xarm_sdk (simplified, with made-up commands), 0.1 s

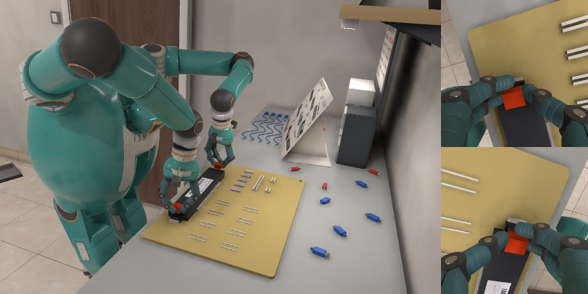R 330 -157 56, -9 -1 -100, -94 -33 9, 11, tips 0 -14 145, 12 9 144, -12 20 147. L 330 156 54, -5 22 -97, 94 -31 -12, 12, tips 0 16 146, 12 -8 144, -12 -18 147. Base. Camera 680 -846 550, -31 87 -38, 93 35 6
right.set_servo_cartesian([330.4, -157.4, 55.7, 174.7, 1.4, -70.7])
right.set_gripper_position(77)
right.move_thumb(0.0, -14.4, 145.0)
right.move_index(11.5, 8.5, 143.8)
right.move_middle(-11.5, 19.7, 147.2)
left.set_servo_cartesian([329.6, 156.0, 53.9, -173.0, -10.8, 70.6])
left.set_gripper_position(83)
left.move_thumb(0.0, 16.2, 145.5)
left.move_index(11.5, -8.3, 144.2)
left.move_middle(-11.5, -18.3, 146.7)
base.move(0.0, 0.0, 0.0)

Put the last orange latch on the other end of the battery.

right.set_servo_cartesian([331.7, -157.3, 52.0, 173.9, 1.8, -70.0])
right.set_gripper_position(3)
right.move_thumb(0.0, -6.3, 141.8)
right.move_index(11.5, 9.0, 144.1)
right.move_middle(-11.5, 6.8, 142.7)
left.set_servo_cartesian([330.0, 155.3, 48.9, -173.1, -10.6, 69.9])
left.set_gripper_position(2)
left.move_thumb(0.0, 9.9, 143.3)
left.move_index(11.5, -8.4, 144.2)
left.move_middle(-11.5, -6.7, 142.5)
base.move(0.1, 0.0, 0.0)
